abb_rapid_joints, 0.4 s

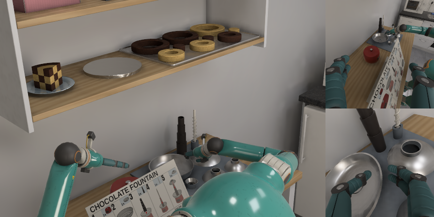R joints 28 66 -17 107 -151 64 -16, 573 -444 936, 75 -22 -62, -46 -85 -26, 35, tips 0 -27 145, 12 25 147, -12 25 147. L joints 57 71 8 120 -67 83 -90, 385 181 1253, 35 -75 -56, -91 -42 0, 126, tips 0 75 145, 12 -74 147, -12 -74 147. Torso joints 477. Base. Camera -709 924 2002, 67 -62 -40, -69 -72 -4
T_ROB_R: MoveAbsJ [28.2,66.5,-17.3,107.3,-150.6,63.7,-15.9], vmax, fine, tool0;
T_ROB_R: g_MoveTo 35.2;
T_ROB_R: Set_thumb [0.0,-26.9,145.4];
T_ROB_R: Set_index [11.5,25.4,146.8];
T_ROB_R: Set_middle [-11.5,25.4,146.8];
T_ROB_L: MoveAbsJ [56.5,71.0,8.0,120.0,-66.8,82.8,-90.2], vmax, fine, tool0;
T_ROB_L: g_MoveTo 126.1;
T_ROB_L: Set_thumb [0.0,75.2,145.4];
T_ROB_L: Set_index [11.5,-74.1,146.5];
T_ROB_L: Set_middle [-11.5,-74.1,146.5];
Set_torso [476.6];
Set_base [0.0,0.0,0.0];

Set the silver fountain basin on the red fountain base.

T_ROB_R: MoveAbsJ [27.2,63.2,-19.3,105.6,-155.2,61.6,-14.8], vmax, fine, tool0;
T_ROB_R: g_MoveTo 35.9;
T_ROB_R: Set_thumb [0.0,-26.7,145.4];
T_ROB_R: Set_index [11.5,25.8,146.9];
T_ROB_R: Set_middle [-11.5,25.8,146.9];
